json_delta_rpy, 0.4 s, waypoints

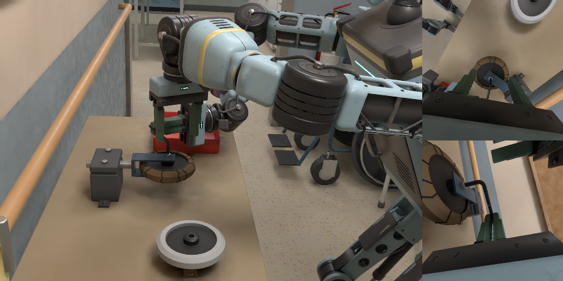R 632 -18 133, 88 47 1, -1 0 100, 6. L 584 85 169, 1 0 -100, 90 45 1, 70. Base. Camera 588 984 580, -8 -90 -43, -100 6 6

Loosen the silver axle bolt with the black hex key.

{"right": {"position": {"x": 3.6, "y": 0.8, "z": -2.5}, "rotation": {"roll": -0.1, "pitch": 0.0, "yaw": 3.2}, "grip": 0.00}, "left": {"position": {"x": 0.1, "y": 0.0, "z": 0.0}}}
